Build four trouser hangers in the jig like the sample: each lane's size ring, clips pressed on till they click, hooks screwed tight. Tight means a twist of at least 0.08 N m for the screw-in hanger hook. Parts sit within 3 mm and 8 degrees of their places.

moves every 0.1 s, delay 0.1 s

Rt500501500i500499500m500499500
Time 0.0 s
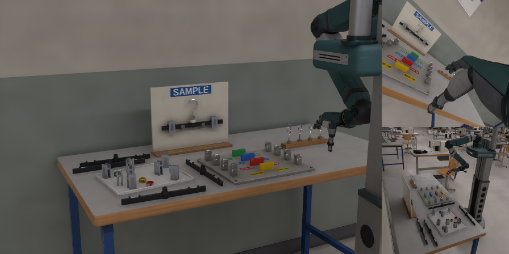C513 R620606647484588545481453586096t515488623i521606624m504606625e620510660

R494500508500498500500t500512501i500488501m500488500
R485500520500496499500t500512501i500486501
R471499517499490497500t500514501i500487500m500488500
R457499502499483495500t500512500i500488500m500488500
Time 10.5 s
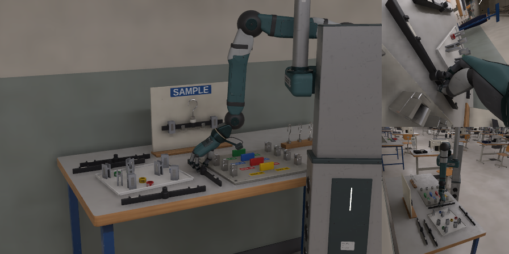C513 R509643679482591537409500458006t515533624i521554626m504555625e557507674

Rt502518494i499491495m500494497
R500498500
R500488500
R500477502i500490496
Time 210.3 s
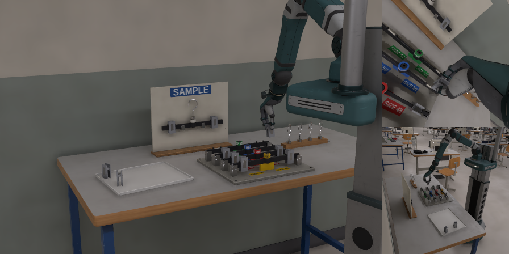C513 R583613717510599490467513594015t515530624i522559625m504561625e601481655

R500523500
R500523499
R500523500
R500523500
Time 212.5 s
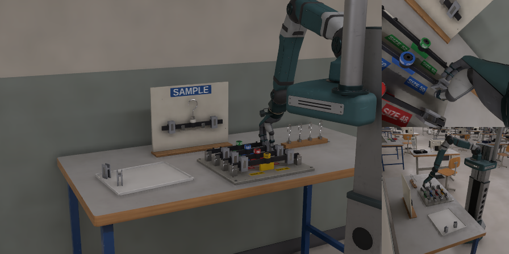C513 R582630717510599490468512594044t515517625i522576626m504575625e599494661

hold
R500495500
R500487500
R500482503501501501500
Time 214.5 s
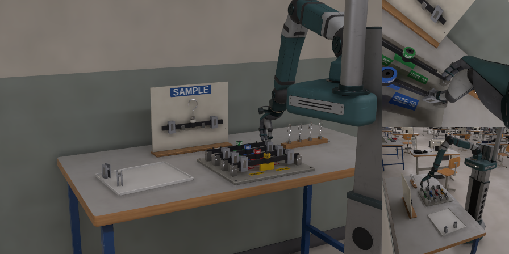C513 R582627724500600499478501598044t515517624i521577626m504576625e600495661

R500497498
R498486497
R494477493500498500500t500499501
R481482480498494498500
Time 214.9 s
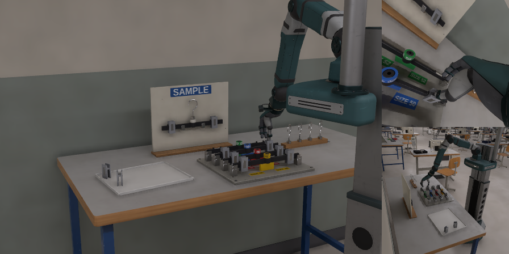C513 R581622723500600499477501597043t515518624i521577626m504576625e600489659

R467493468495490497500
R461499462493488496500
R460501460493487496500t500500499
R459501459494487496500
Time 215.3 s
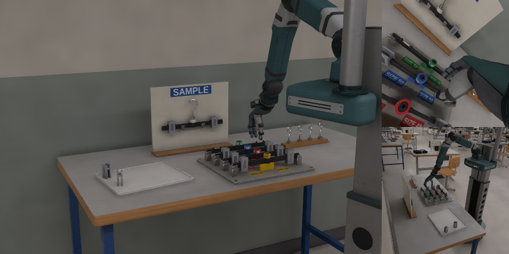C513 R565620707506599491461511591044t515518625i521577626m504576625e590484654

R458501459494486496500
R458501460494486496500
R458501459494486495500
R458501459494485495500
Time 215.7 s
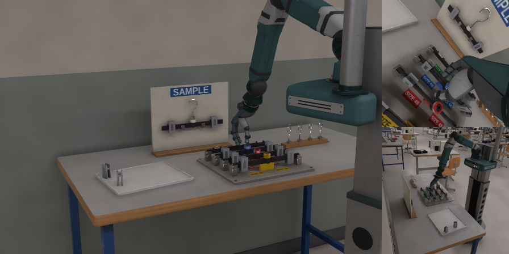C513 R548621690515598485443521580044t515518624i521577626m504576625e578482647

R458501458494485495500
R458501458494485495500
R458501458495485495500
R458501458495485495500
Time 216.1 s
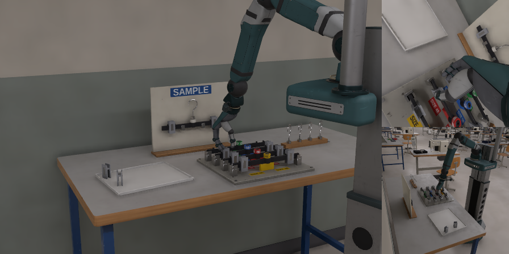C513 R531621673527595482429532563044t515517624i521577626m504576625e566483638

R458501458495484494500
R458501458496484494500
R459502457496485494500
R459501457496485494500
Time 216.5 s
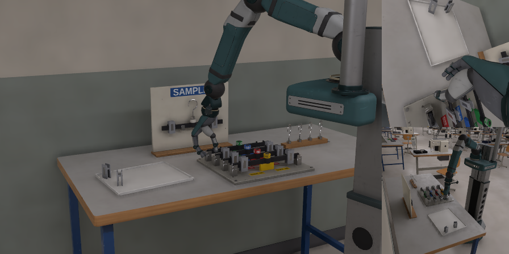C513 R514621655540590483420543542044t515517624i521577626m504576625e555486628

R459501458497485494500
R459502458497486494500
R460502458497486494500
R460501458497486493500
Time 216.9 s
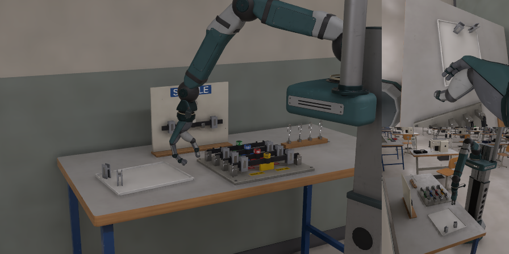C513 R496622638551585489417552521044t515517624i521577626m504576625e545494617

R461501459498487494500
R468501466498489495500
R476501475499492496500
R487501487499496498500
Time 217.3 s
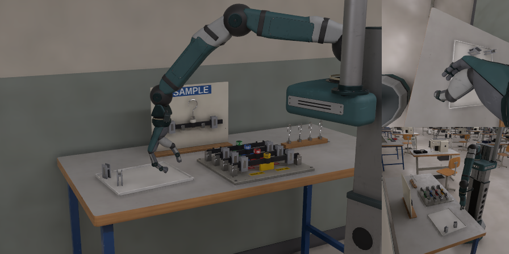C513 R482622623560580496420560505044t515517624i521577626m504576625e538505607

R496500496
hold
hold
hold
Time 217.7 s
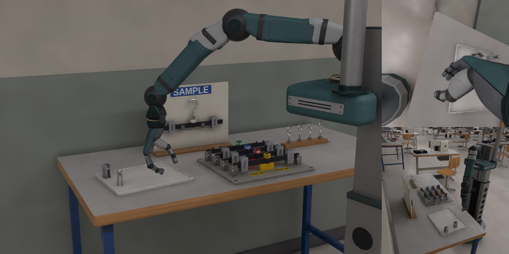C513 R481622622560580497420560505044t515517624i521577626m504576625e538506606

hold
B503500501
B512500505
B526500510
B539501515
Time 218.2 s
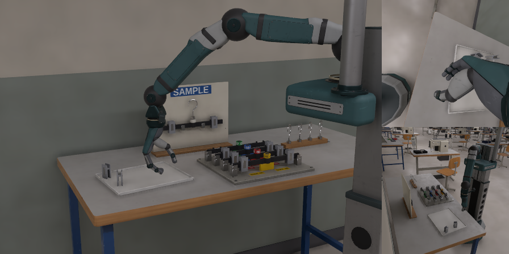C513 R479622623560580497420560504044t515517624i521577626m504576625e534506610

B549501519
B556501521
R500500499 B561501523
B562502525
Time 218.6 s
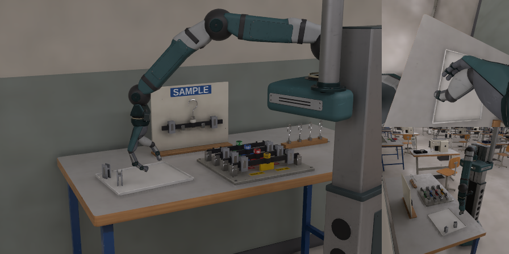C513 R462622632560580501420560499044t515517624i521577626m504576625e517506622

B560502524
B555501520
B547501516
R501499501 B536501514
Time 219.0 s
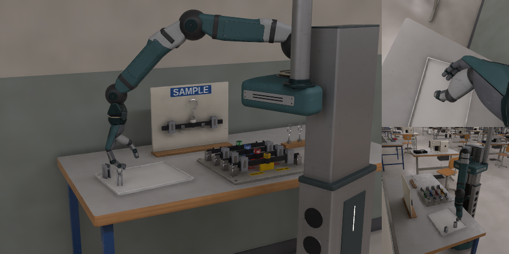C513 R442622641560580505420560494044t515517624i521577626m504576625e499506634

B524500509
B511500502
hold
hold
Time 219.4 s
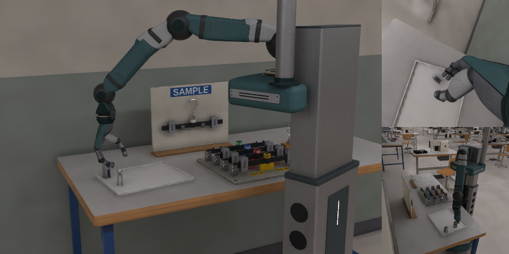C513 R436622644560580506421560492044t515517624i521577626m504576625e494506637

hold
hold
hold
hold
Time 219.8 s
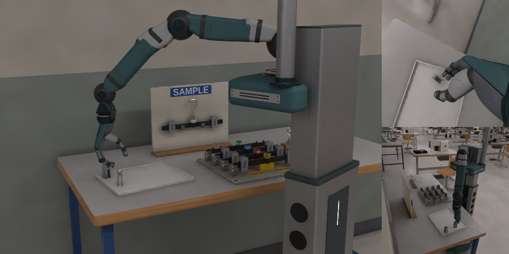C513 R436622644560580506421560492044t515517624i521577626m504576625e495506637

hold
hold
hold
R501511499
R502523497
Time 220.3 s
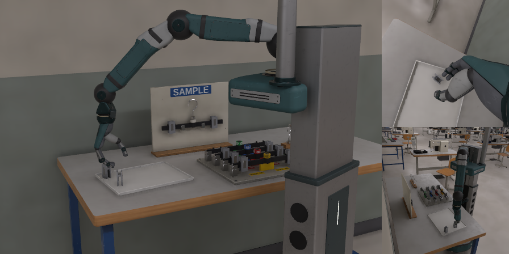C513 R436622643560580506420560492044t515517624i521577626m504576625e494508637

R502527498
R501525499
R501520500
R500515500
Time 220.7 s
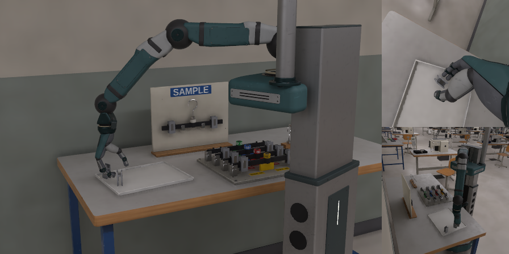C513 R436634643560580506421560492044t515517624i521577626m504576625e493517637

R500508500
hold
hold
hold
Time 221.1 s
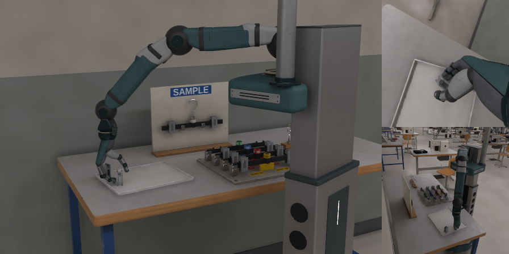C513 R436636643560580506421560492044t515517624i521577626m504576625e493518637

hold
Rt500504500i500493499m500495500
hold
Rt500504500i500494500m500495500
Rt500503500i500496500m500495500
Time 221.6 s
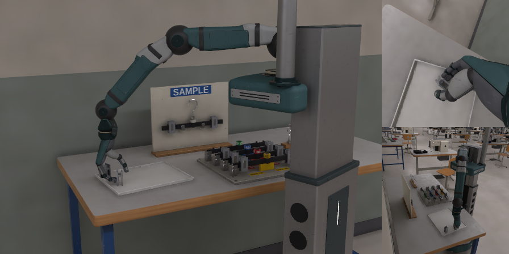C513 R436636643560580506421560492036t515521624i521571625m504572625e493518637

Rt500503500i500496500m500495500
Rt500503500i500495500m500495500
Rt500504500i500495500m500495500
Ri500495500m500495500
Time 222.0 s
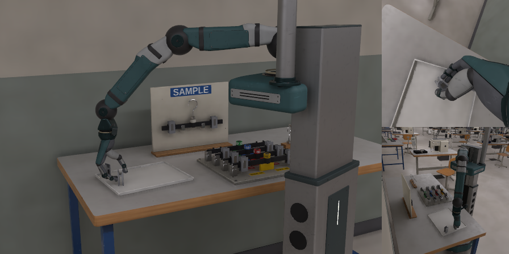C513 R436636643560580506421560492027t516524624i521566625m504566625e493518637

Rt500504500i500495500m500495500
Rt500504500i500495500m500495500
Rt499499500m500494500
Rt500503499i500497499m500499499
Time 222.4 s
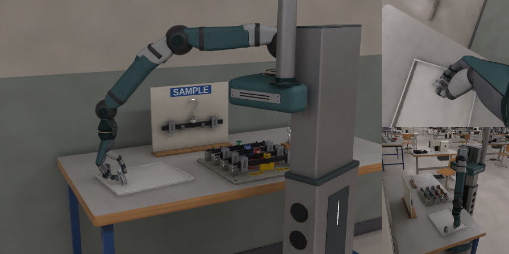C513 R436636643560580506421560492019t516526624i521561626m504561626e493518637

Rt500512497i500493497m500498498
Rt501520495i499490496m500497497
R500496500t502520495i499489496m501494498
R500488500i499488496m501493498
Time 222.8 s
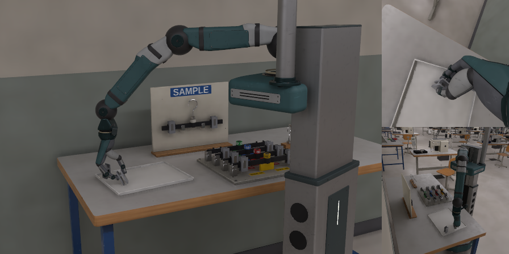C513 R436636643560580506421560492016t515529624i521559625m504560625e493518637

R500478500i499487495m500492497
R500470501
R508469503500501500500
R521473507500503502500
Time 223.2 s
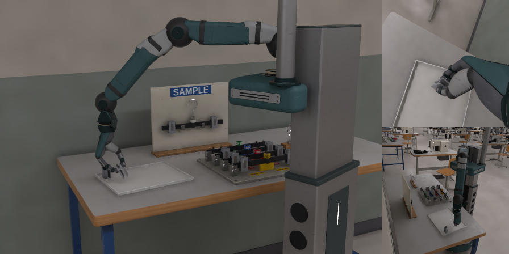C513 R437626643560580506420560492015t515529624i520560625m503560625e495506637

R535481512500506503500
R546491516500507504500
R551497517501508504500
R552499517501509504500
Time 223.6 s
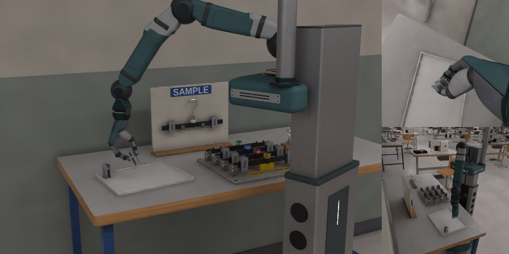C513 R453620648555583502417555500015t515529624i520560625m503559625e501487641

R551499517501510504500
R551499517501510504500
R551500519501511504500
R551500521501513504500
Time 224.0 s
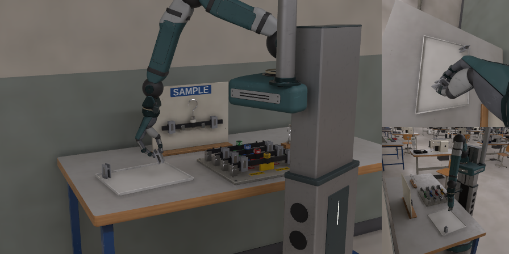C513 R475620655549587495414549514015t515529624i520560625m503559625e508477648

R550499524501515504500
R548499527501516505500
R546499531502518506500
R544499535502520506500
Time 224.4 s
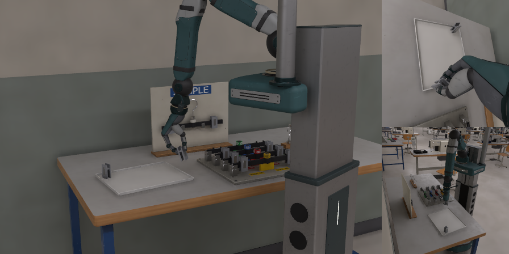C513 R496619664539591486416542535015t516529624i520560625m503559625e516472659

R542499539503521506500
R539499543504522506500
R536500545504522506500
R534500547505522506500
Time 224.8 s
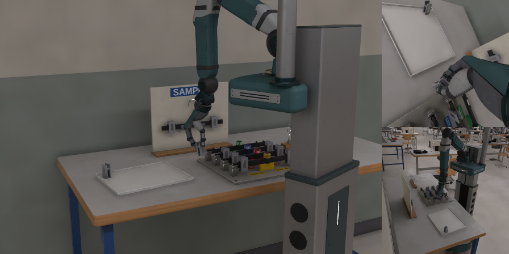C513 R513619680524595480428532562015t516529624i520560625m503559625e527472674

R531500549506521507500
R528500551506520506500
R524500549505518506500
R518499543505515505500
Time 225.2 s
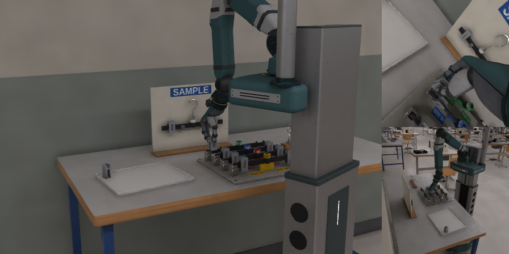C513 R524619700509598482449520584015t516529624i520560625m503559625e540474686

R513499531504510503500
R507500515t501518494
R503501504501501500500
R501500501501500500500
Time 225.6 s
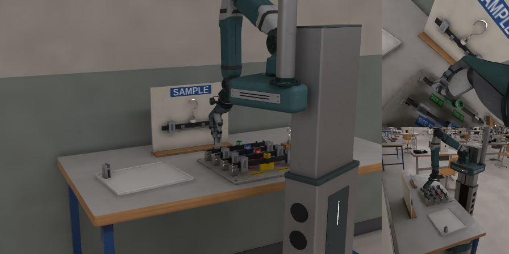C513 R528619710503599485459515590015t515529624i520560625m503559625e544475689

hold
hold
hold
hold
R499502502499497498500
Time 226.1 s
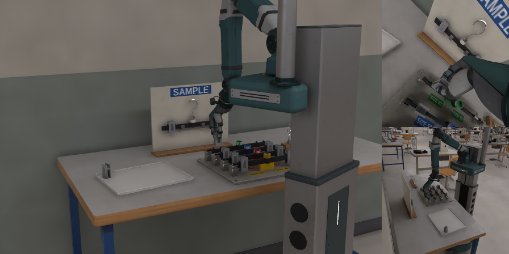C513 R528619710503599486459514590015t515529624i520560625m503559625e544475689

R497505504499494496500
R498511503
R499517501
R500520501
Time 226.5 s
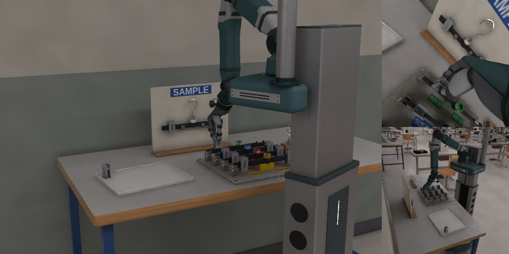C513 R528623711507599485455516588015t515529624i520560625m503559625e543479691

R500519501
R500515500
R500511500
R499506499500499500500
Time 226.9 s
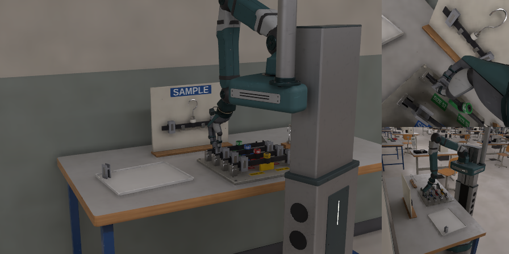C513 R528630712507599485455516588015t516529624i520559625m503559625e541486694

R497502499
Rt500518495m501494498
hold
hold
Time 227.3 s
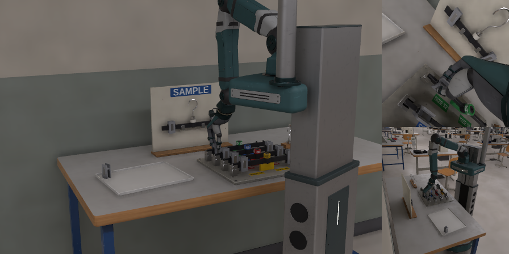C513 R527631711507599485454516587015t515529624i520559625m504559625e541486694

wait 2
Rt500509497i500494498m500497498
Rt501500500i500500501m500499500
Rt500498500i500502500m500502500
Rt500496500i500504500m500504500
Rt500491500i500512499m500514500
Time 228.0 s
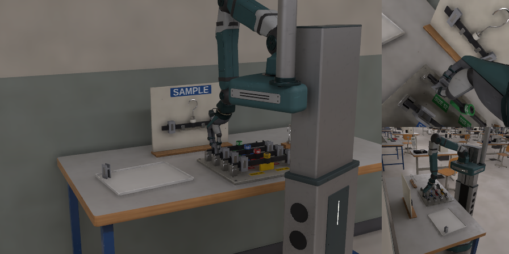C513 R527631711507599485454516587020t515526624i520561625m504561625e541486694

Rt500488500i500515500m500516500
Rt500494500m500511500
Ri501505500
hold
